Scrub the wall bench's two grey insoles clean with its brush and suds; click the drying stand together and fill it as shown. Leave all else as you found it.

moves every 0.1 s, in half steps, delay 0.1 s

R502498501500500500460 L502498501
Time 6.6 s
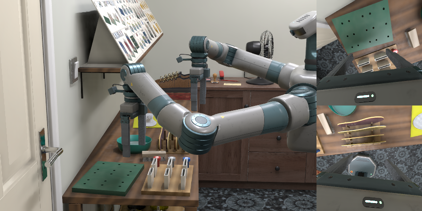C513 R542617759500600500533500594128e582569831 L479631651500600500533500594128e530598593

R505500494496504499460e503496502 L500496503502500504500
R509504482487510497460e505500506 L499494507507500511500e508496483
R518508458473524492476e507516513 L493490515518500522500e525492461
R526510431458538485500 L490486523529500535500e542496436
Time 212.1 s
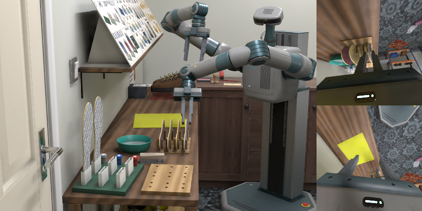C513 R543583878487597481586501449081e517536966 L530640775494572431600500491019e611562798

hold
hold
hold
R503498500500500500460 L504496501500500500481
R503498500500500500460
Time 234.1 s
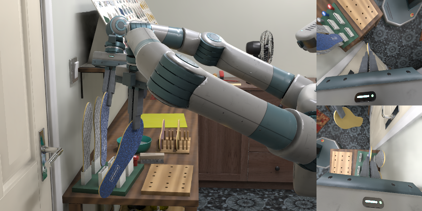C513 R456588640487592463402494519004e546546685 L483594591493600504579508439003e512543509

R502508501505502496500
R504510501
R504510501
R505514504
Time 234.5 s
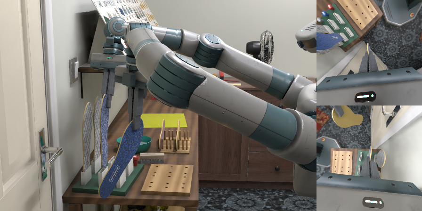C513 R456590639489593465402495520004e545547681 L482594591493600504579508439003e512543509

R504516501
R504514501
R504510501
hold
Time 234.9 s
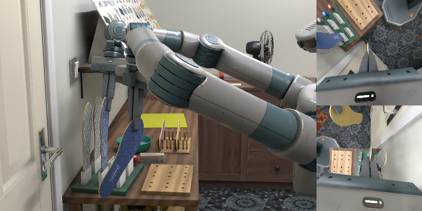C513 R456592640488593465402495520004e545547683 L482594591493600504579508439003e512543509

hold
hold
R504510501
R504522501
R507534501
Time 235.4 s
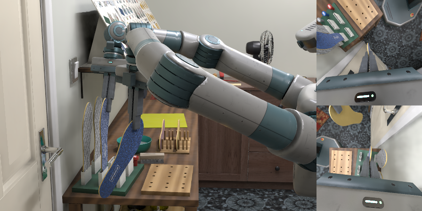C513 R456593640488593465402495520004e545548684 L483594591493600504579509439003e512543509

R506540502
R506538502e497514508
R505530504e496514499
R508520503e495508494
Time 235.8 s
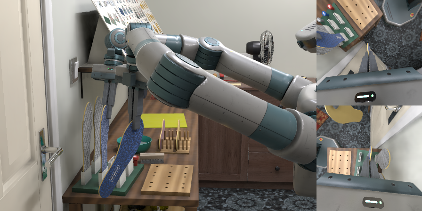C513 R456600639488593464402495520004e545550688 L483594591493600504579509439003e512543509

R506512502
R508508503
hold
R505504504
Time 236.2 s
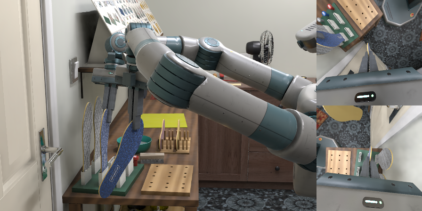C513 R456602639487592464402494520004e546550689 L483594591493600504579509439003e512544509

R505504504
hold
hold
R506504502503500500530
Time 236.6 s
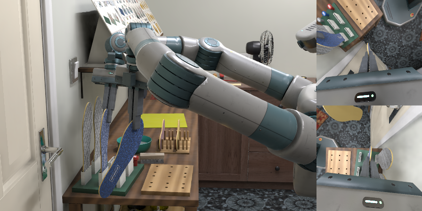C513 R456602639487592464402495520004e546551689 L483594591493600504579509439003e512544509

R506502502
R504498501500500500500
R503492500
R504490498
